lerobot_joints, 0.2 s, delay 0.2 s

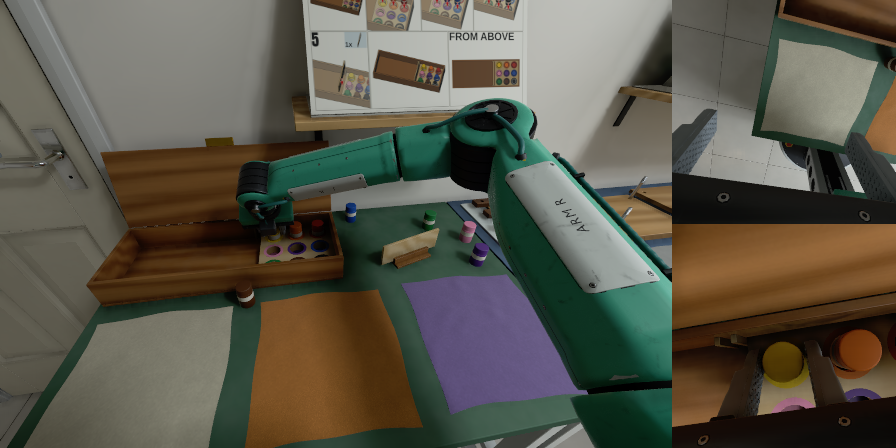R joints 108 9 -112 85 -102 66 -96, 702 26 47, 50 -3 -86, -5 -100 0, 36. L joints -13 137 36 96 137 -98 30, 481 345 358, 0 0 -100, 0 -100 0, 110. Torso joints 455. Base. Head -12 36. Camera 140 -17 462, 79 -17 -59, -21 -98 0
{"right_j1.pos": 107.9, "right_j2.pos": 9.4, "right_j3.pos": -112.4, "right_j4.pos": 85.4, "right_j5.pos": -101.8, "right_j6.pos": 66.5, "right_j7.pos": -96.5, "right_grip.pos": 32, "left_j1.pos": -13.3, "left_j2.pos": 136.7, "left_j3.pos": 36.3, "left_j4.pos": 95.8, "left_j5.pos": 137.1, "left_j6.pos": -97.8, "left_j7.pos": 30.2, "left_grip.pos": 100, "t1.pos": 455.2, "forward.pos": 0.0, "left.pos": 0.0, "turn_left.pos": 0.0, "pan.pos": -11.9, "tilt.pos": 35.9}

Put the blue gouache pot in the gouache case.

{"right_j1.pos": 110.6, "right_j2.pos": 10.6, "right_j3.pos": -111.3, "right_j4.pos": 89.0, "right_j5.pos": -100.3, "right_j6.pos": 68.4, "right_j7.pos": -95.3, "right_grip.pos": 32, "left_j1.pos": -13.2, "left_j2.pos": 136.6, "left_j3.pos": 36.3, "left_j4.pos": 96.0, "left_j5.pos": 137.1, "left_j6.pos": -97.7, "left_j7.pos": 30.3, "left_grip.pos": 100, "t1.pos": 456.0, "forward.pos": -0.1, "left.pos": 0.0, "turn_left.pos": 0.0, "pan.pos": -11.8, "tilt.pos": 36.0}
